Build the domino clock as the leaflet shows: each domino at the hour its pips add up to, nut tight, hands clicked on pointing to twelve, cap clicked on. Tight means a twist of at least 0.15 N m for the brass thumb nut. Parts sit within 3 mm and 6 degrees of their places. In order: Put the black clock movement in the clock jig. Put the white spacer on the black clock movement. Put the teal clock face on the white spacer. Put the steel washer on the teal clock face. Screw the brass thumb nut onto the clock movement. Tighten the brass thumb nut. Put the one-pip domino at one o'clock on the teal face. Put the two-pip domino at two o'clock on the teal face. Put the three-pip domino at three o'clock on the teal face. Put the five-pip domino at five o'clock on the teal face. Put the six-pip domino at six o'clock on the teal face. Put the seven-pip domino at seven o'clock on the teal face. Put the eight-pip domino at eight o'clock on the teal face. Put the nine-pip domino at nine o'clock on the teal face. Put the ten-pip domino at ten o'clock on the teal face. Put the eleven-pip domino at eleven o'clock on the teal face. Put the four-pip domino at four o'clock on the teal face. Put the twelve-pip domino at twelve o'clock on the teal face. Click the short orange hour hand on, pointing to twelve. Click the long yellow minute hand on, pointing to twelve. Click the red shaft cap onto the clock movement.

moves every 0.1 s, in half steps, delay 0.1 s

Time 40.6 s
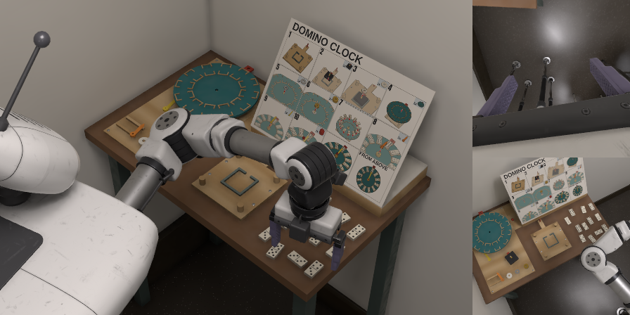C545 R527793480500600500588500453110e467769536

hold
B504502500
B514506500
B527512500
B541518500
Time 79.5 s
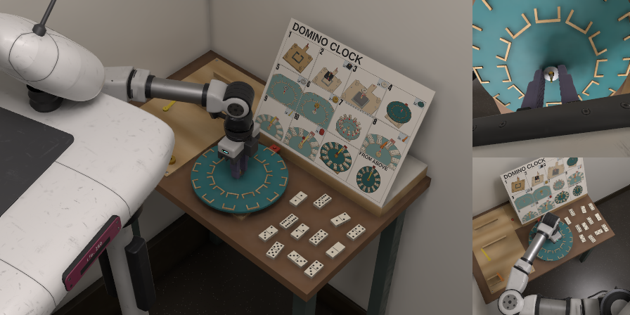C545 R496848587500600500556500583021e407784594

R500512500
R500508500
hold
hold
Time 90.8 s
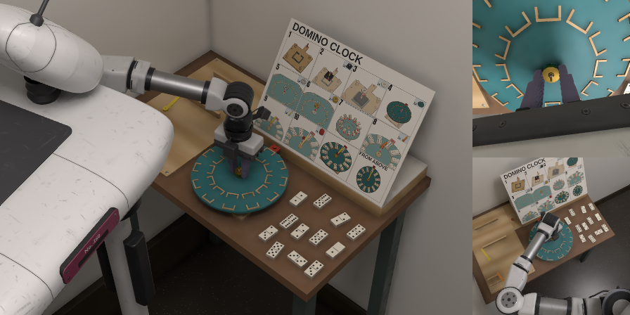C545 R495848587500600500577500437023e407774594

R499504502500620500511
R499504502500578500500
R500504500502532501500
hold
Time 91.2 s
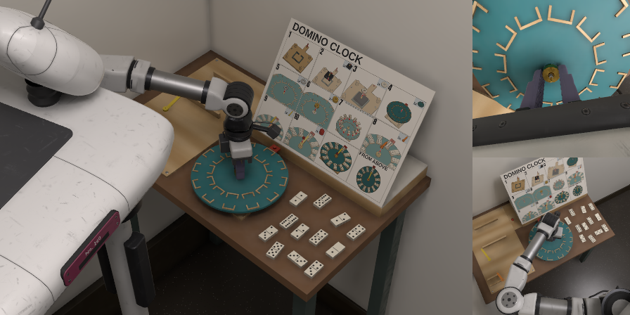C545 R495848587500600500512500401023e407774594

R502502501500500500500
hold
R500498500500492500500
R500500500500450500500
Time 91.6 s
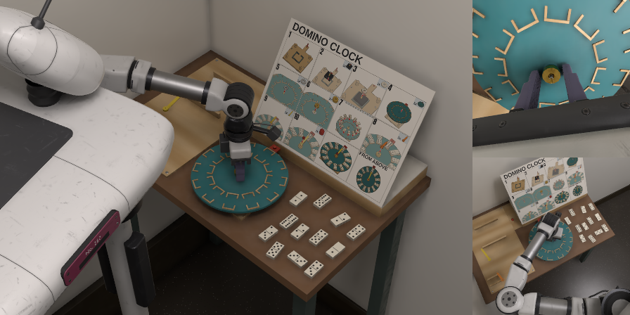C545 R495848587500600500509500400034e408774594

R500500500500406500500
R500500500500378500500e496508501
R500500500500372500500
R500500500500372500500
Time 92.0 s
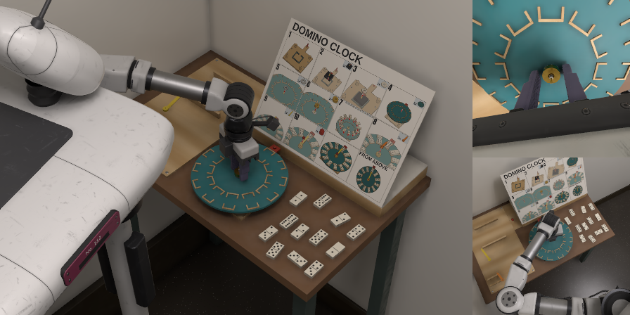C545 R495848587500600500558500419034e408774594

R500502500500372500500
R500500500500372500500
R500500500500372500500e500508500
R500500500500372500500
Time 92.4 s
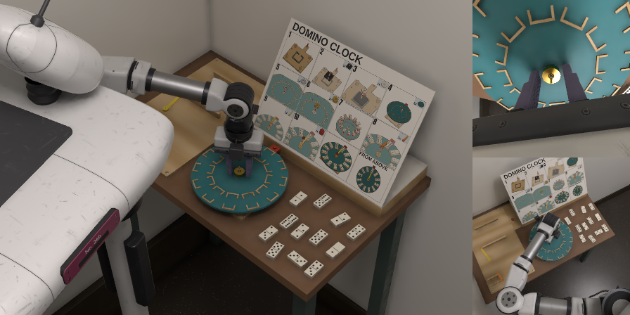C545 R495849587500600500600500494034e408775594

R502500501500372500500
R500500500501372498500
R500500500501372498500
R500500500500372500500e500508500
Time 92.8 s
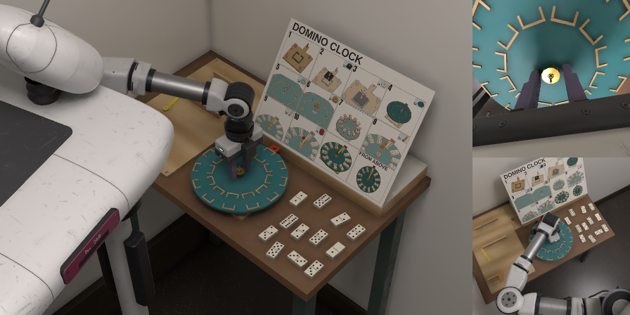C545 R496848587500600500568500574034e407776594

R502500501500372500500
R500500500500372500500
R500500500500372500500
R500500500500372500500
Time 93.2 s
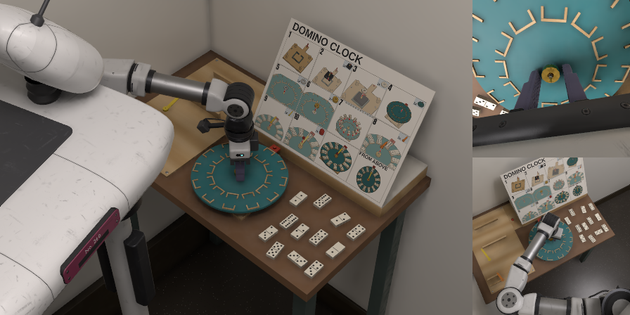C545 R496848587500600500486500599034e407777594

R500500500500372500500e500512500
R500500500500372500500
R500500500500372500500
R500500500500372500500
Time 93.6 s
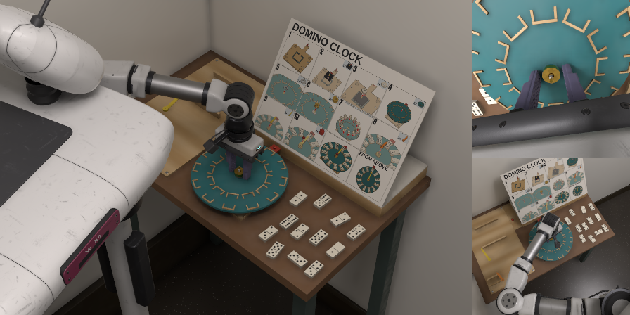C545 R496848587500600500414500551034e407779594

R500500500500372500500
R499500502500372500500e498510499
R499500502500372500500
R498500499500372500500
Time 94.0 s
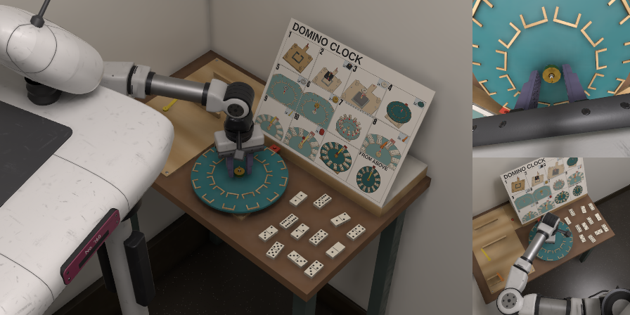C545 R496848587500600500406500466034e407780594

R498500499500382500500
R500500500500422500500e498510499
R500500500500466500500
hold
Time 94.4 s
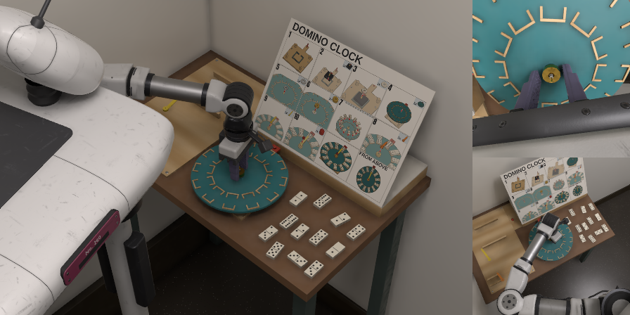C545 R495848587500600500455500410034e406782594

hold
hold
R500500500500502500466
hold
hold
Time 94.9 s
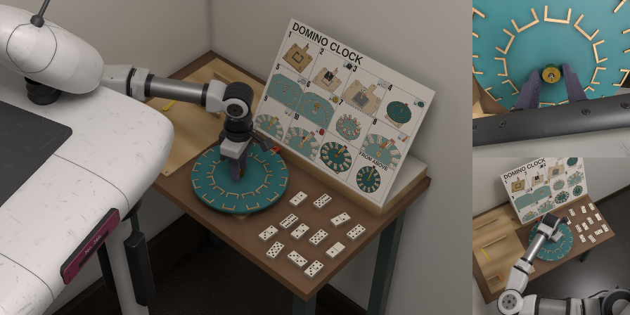C545 R495848587500600500458500409034e406782594

hold
hold
hold
R500500500500526500500
R500502500500572500500
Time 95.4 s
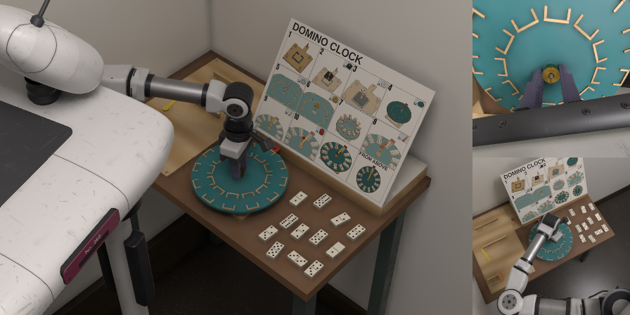C545 R495848587500600500458500409025e406782594

R502502501500610500500
R502502501500626500500
R502502501500628500500
R500502500500628500500e500498500
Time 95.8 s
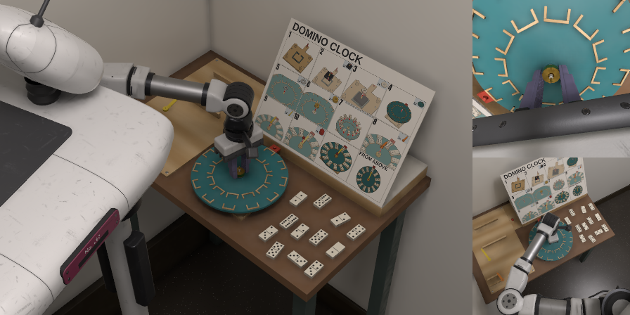C545 R496848587500600500412500453025e407780594

R500502500500628500500
R500502500500628500500
R500502500500628500500
R500502500500628500500
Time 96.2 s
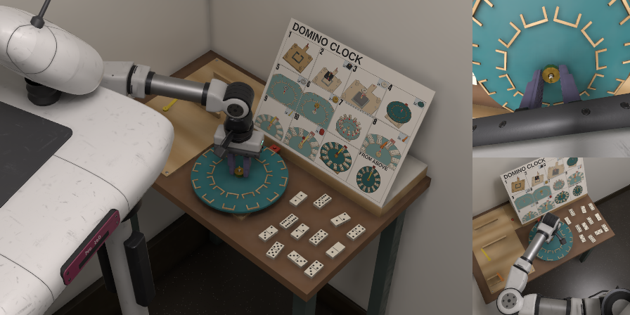C545 R496848587500600500408500538025e407779594

R500502500500628500500
R500502500500628500500
R500502500500628500500e500502500
R500502500500628500500
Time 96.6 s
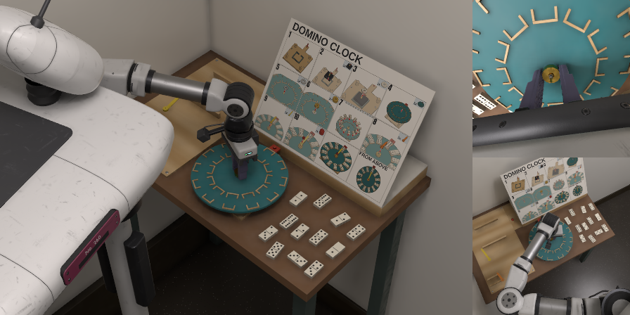C545 R496848587500600500471500596025e407777594

R500502500500628500500
R500502500500628500500
R500502500500628500500
R500502500500628500500
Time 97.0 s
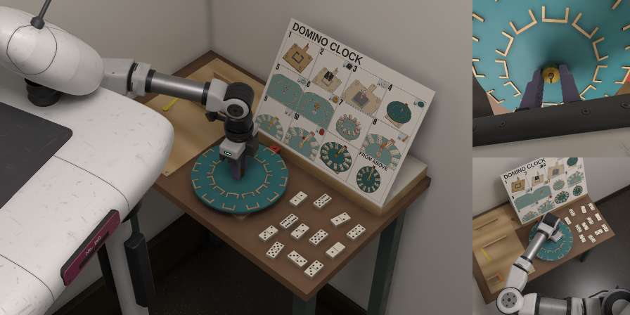C545 R496849587500600500556500583025e407776594

R500502500500628500500
R500502500500628500500
R500502500500628500500
R500502500500628500500
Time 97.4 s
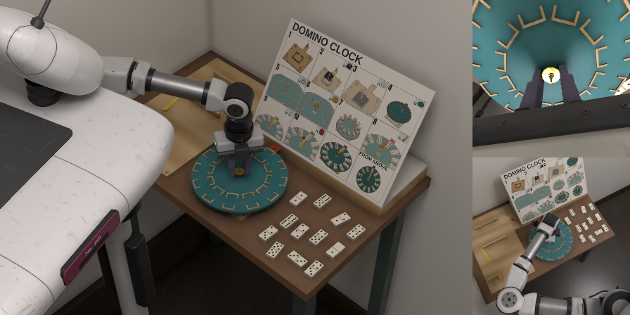C545 R496849587500600500600500509025e407775594

R500502500500628500500
R500502500500630500500e500500500
R500502500500630500500
R500502500500628500500
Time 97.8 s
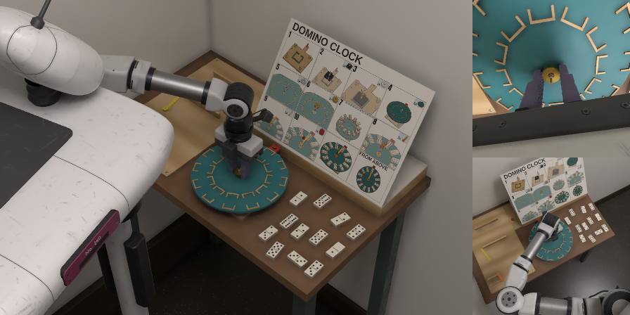C545 R495849587500600500570500429025e408774594

R500502500500600500510
R500502500500554500500
hold
R500502500500502500500
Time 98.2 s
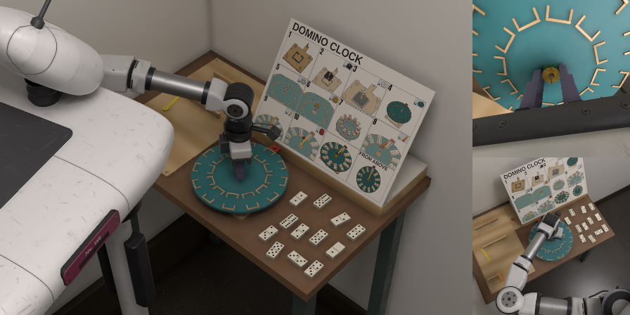C545 R495849587500600500510500401025e408774594

hold
hold
R500498500500472500500
R500498500500426500500e500506500
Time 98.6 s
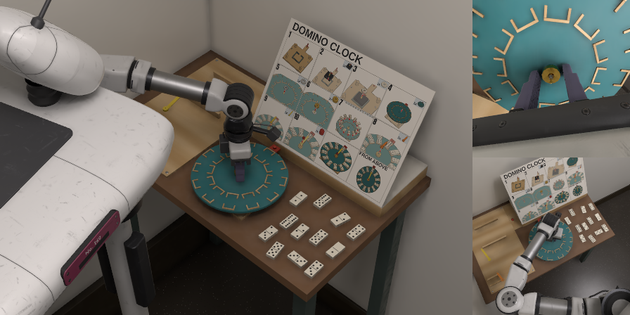C545 R495849587500600500510500400035e408774594

R500500500500390500500
R500500500500374500500
R500500500500372500500
R502500501500372500500e502508501
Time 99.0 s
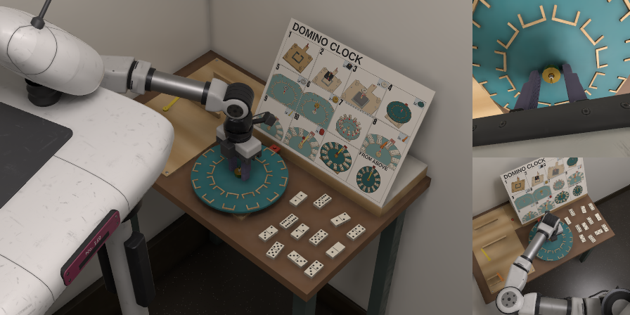C545 R495849587500600500575500434035e407774594

R502500501500372500500
R500500500500372500500
R500500500500372500500
R501500498500372500500e500508500
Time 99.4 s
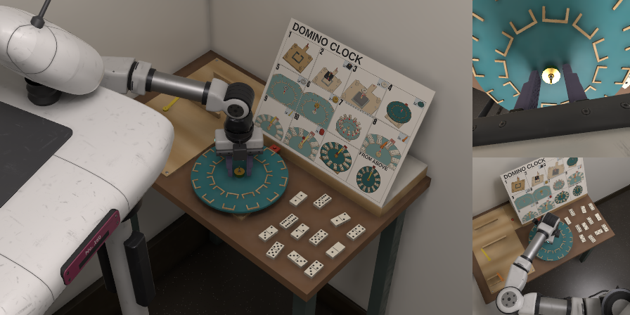C545 R495849587500600500599500516035e408775594

R501500498500372500500
R500500500500372500500
R499500502500372500500
R500500500500372500500e500510500
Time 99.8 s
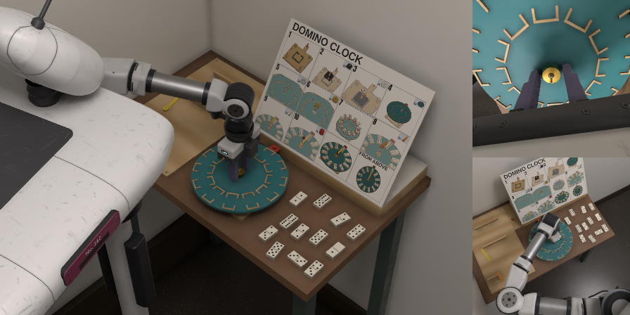C545 R496849587500600500550500587035e407776594

R500502500500372500500
R502500501502372501500
R500502500502372501500
R500500500500372500500
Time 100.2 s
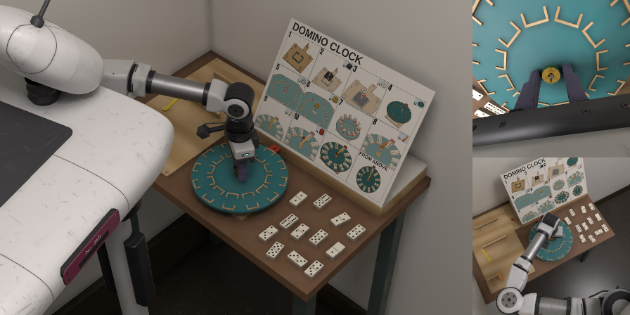C545 R496849587500600500464500593035e407778594

R498500499501372498500e494512500
R499500502500372500500
R500500500500372500500
R502500501500372500500
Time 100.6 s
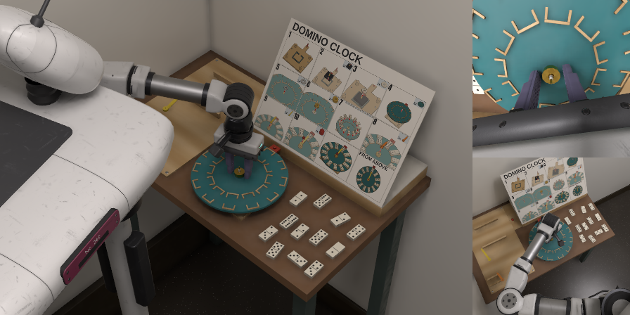C545 R495849587500600500405500531035e407779594

R500500500500372500500
R500500500500372500500e498514499
R499500502500372500500
R500500500500372500500
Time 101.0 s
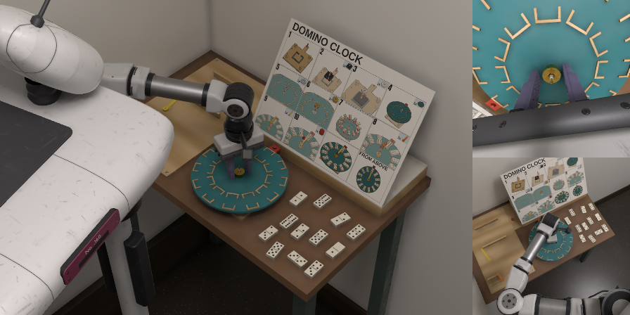C545 R496849587500600500416500446035e407781594

R498500499500398500500
R498500499500446500500
hold
hold
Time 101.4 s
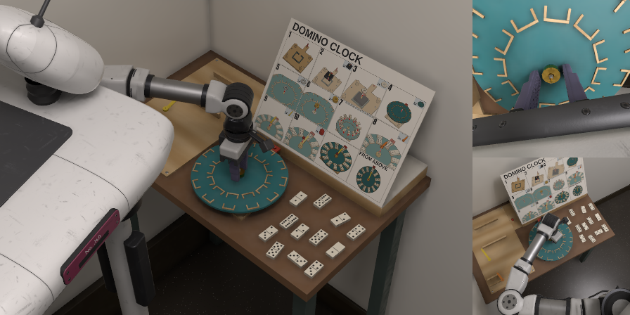C545 R495849587500600500458500409035e406782594

hold
R500500500500500500465
hold
hold
hold
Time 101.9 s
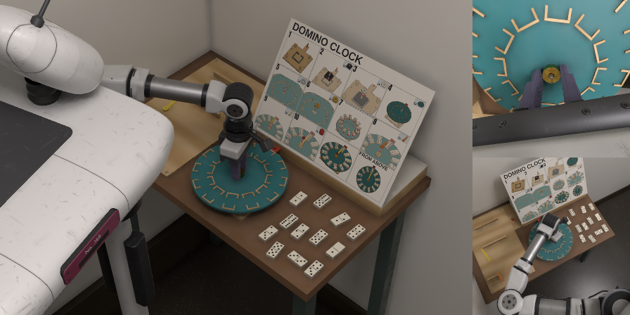C545 R495849587500600500458500409025e406782594

hold
hold
R500500500500526500500
R500500500500574500500
R502500501500612500500
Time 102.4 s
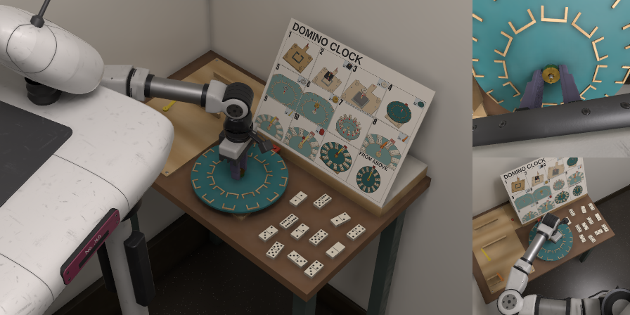C545 R495849587500600500448500415025e406782594

R502500501500626500500
R502500501500628500500e502496501
R500500500500628500500
R500500500500628500500
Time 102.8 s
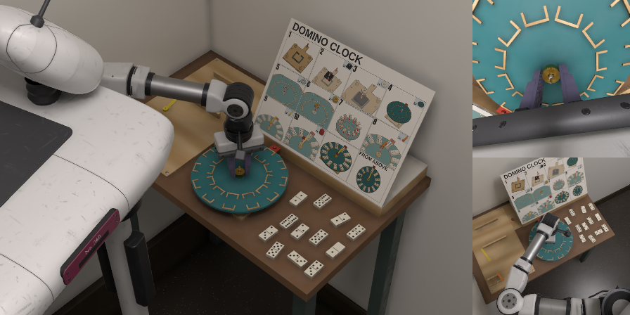C545 R496849587500600500401500484025e407780594

R501500498500628500500
R501500498500628500500
R501500498500628500500
R500500500500628500500
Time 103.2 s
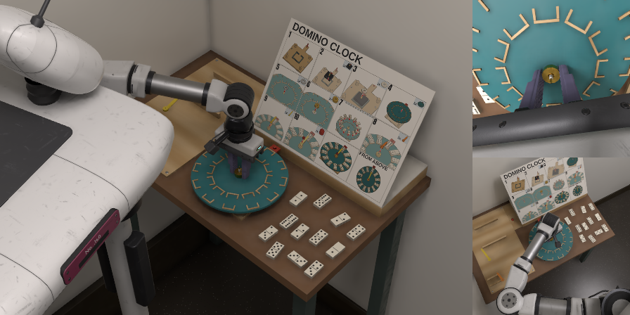C545 R496849587500600500425500566025e407778594

R500500500500628500500e500502500
R500500500500628500500
R500500500500628500500
R500500500500628500500
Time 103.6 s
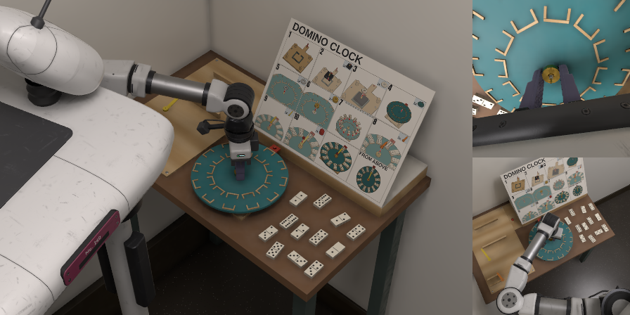C545 R496849587500600500504500600025e407778594

R500500500500628500500
R500500500500628500500
R500500500500628500500
R500500500500628500500
